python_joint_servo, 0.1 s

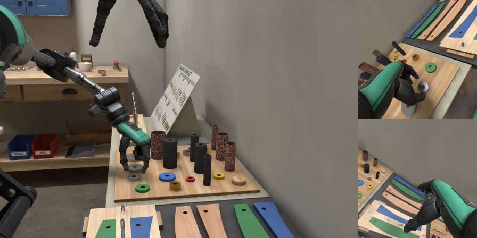R joints 114 60 -72 121 -96 97 -120, 423 -176 415, 0 0 -100, 100 0 0, 96, tips 15 -12 123, 21 106 124, 4 106 125, -13 107 122, -28 104 102. L joints 52 60 -74 121 41 -48 46, 425 116 36, -6 -12 -99, -91 43 0, 24, tips 15 -20 124, 15 -74 125, 6 -44 74, -10 -40 66, -21 -39 60. Torso joints 288. Base. Camera 439 -808 445, 12 95 -27, 99 -12 1
right.servo_j([1.994, 1.040, -1.249, 2.119, -1.670, 1.700, -2.094])
right.gripper.move(0.096)
right.move_thumb(0.015, -0.012, 0.123)
right.move_index(0.021, 0.106, 0.124)
right.move_middle(0.004, 0.106, 0.125)
right.move_ring(-0.013, 0.107, 0.122)
right.move_little(-0.028, 0.104, 0.102)
left.servo_j([0.904, 1.056, -1.298, 2.109, 0.720, -0.843, 0.800])
left.gripper.move(0.024)
left.move_thumb(0.015, -0.020, 0.124)
left.move_index(0.015, -0.074, 0.125)
left.move_middle(0.006, -0.044, 0.074)
left.move_ring(-0.010, -0.040, 0.066)
left.move_little(-0.021, -0.039, 0.060)
torso.move(0.288)
base.move(0.000, 0.000, 0.000)

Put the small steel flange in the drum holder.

left.servo_j([0.894, 1.053, -1.302, 2.101, 0.708, -0.833, 0.802])
left.move_thumb(0.015, -0.020, 0.125)
left.move_middle(0.006, -0.043, 0.075)
left.move_ring(-0.010, -0.040, 0.065)
left.move_little(-0.021, -0.040, 0.060)
